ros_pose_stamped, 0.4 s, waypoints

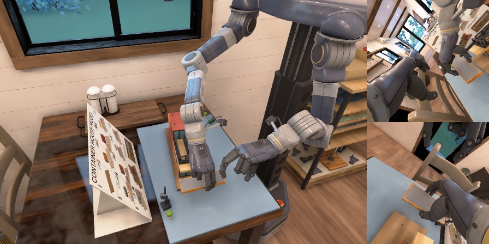R 551 174 123, -1 2 -100, 31 95 2, 51, tips 16 14 124, 24 80 125, 6 79 126, -10 43 56, -22 42 51. L 524 277 231, 43 4 -90, -83 42 -38, 68, tips 15 -5 125, 24 -88 125, 6 -88 126, -10 -40 66, -22 -39 60. Base. Camera 919 585 787, -44 -66 -61, -84 55 1
right_pose: {position: {x: 0.5510, y: 0.1741, z: 0.1232}, orientation: {x: -0.158, y: -0.987, z: -0.010, w: 0.008}}
right_gripper: {position: 0.0506}
right_thumb: {thumb_x: 0.0156, thumb_y: 0.0140, thumb_z: 0.1243}
right_index: {index_x: 0.0240, index_y: 0.0799, index_z: 0.1253}
right_middle: {middle_x: 0.0064, middle_y: 0.0795, middle_z: 0.1256}
right_ring: {ring_x: -0.0100, ring_y: 0.0428, ring_z: 0.0560}
right_little: {little_x: -0.0217, little_y: 0.0417, little_z: 0.0512}
left_pose: {position: {x: 0.5243, y: 0.2775, z: 0.2311}, orientation: {x: -0.529, y: 0.819, z: -0.104, w: 0.195}}
left_gripper: {position: 0.0680}
left_thumb: {thumb_x: 0.0148, thumb_y: -0.0052, thumb_z: 0.1245}
left_index: {index_x: 0.0239, index_y: -0.0880, index_z: 0.1253}
left_middle: {middle_x: 0.0065, middle_y: -0.0884, middle_z: 0.1256}
left_ring: {ring_x: -0.0101, ring_y: -0.0404, ring_z: 0.0661}
left_little: {little_x: -0.0217, little_y: -0.0387, little_z: 0.0599}
base: {forward: 0.0000, left: 0.0000, turn_left: 0.000}

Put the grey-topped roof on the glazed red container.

right_pose: {position: {x: 0.5346, y: 0.1052, z: 0.2083}, orientation: {x: -0.313, y: -0.931, z: -0.172, w: 0.078}}
right_gripper: {position: 0.0355}
right_thumb: {thumb_x: 0.0170, thumb_y: 0.0352, thumb_z: 0.1203}
right_index: {index_x: 0.0233, index_y: 0.0690, index_z: 0.1241}
right_middle: {middle_x: 0.0059, middle_y: 0.0676, middle_z: 0.1231}
right_ring: {ring_x: -0.0101, ring_y: 0.0431, ring_z: 0.0558}
right_little: {little_x: -0.0213, little_y: 0.0417, little_z: 0.0511}
left_pose: {position: {x: 0.5296, y: 0.2051, z: 0.1838}, orientation: {x: -0.370, y: 0.889, z: -0.237, w: 0.125}}
left_gripper: {position: 0.0686}
left_thumb: {thumb_x: 0.0149, thumb_y: -0.0047, thumb_z: 0.1245}
left_index: {index_x: 0.0239, index_y: -0.0877, index_z: 0.1253}
left_middle: {middle_x: 0.0064, middle_y: -0.0886, middle_z: 0.1256}
left_ring: {ring_x: -0.0101, ring_y: -0.0405, ring_z: 0.0662}
left_little: {little_x: -0.0214, little_y: -0.0386, little_z: 0.0599}
base: {forward: 0.0001, left: 0.0001, turn_left: 0.000}
